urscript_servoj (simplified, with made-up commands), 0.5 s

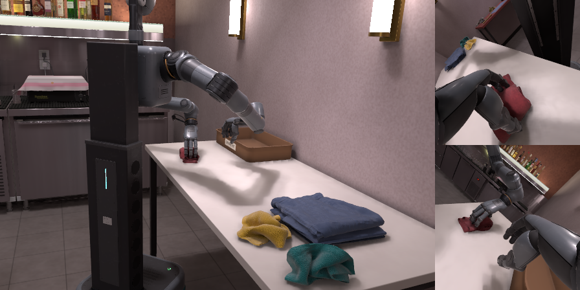R joints -56 64 17 111 -47 53 78, 298 -349 937, 16 27 -95, 50 81 31, 38, tips 17 20 124, 26 74 125, 6 74 125, -15 74 121. L joints 50 17 -78 98 81 -72 -65, 307 -125 830, 5 4 -100, 85 52 6, 80, tips 17 1 123, 28 -94 125, 6 -97 125, -17 -95 121. Torso joints 725. Base. Camera -1388 -1015 1367, 89 38 -25, 40 -91 4
right: servoj([-0.9692, 1.1195, 0.2956, 1.9419, -0.8258, 0.9256, 1.3624])
right: rq_move(154)
right: set_thumb([0.017, 0.020, 0.124])
right: set_index([0.026, 0.074, 0.125])
right: set_middle([0.006, 0.074, 0.125])
right: set_ring([-0.015, 0.074, 0.121])
left: servoj([0.8707, 0.2957, -1.3545, 1.7164, 1.4165, -1.2600, -1.1376])
left: rq_move(42)
left: set_thumb([0.017, 0.001, 0.123])
left: set_index([0.028, -0.094, 0.125])
left: set_middle([0.006, -0.097, 0.125])
left: set_ring([-0.017, -0.095, 0.121])
set_torso([0.725])
set_base([0.000, 0.000, 0.0000])

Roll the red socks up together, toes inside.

left: servoj([0.8704, 0.2981, -1.3594, 1.7253, 1.4052, -1.2555, -1.1299])
left: rq_move(84)
left: set_thumb([0.017, -0.007, 0.124])
left: set_index([0.028, -0.087, 0.125])
left: set_middle([0.006, -0.087, 0.125])
left: set_ring([-0.017, -0.086, 0.121])
set_base([0.000, 0.000, 0.0001])
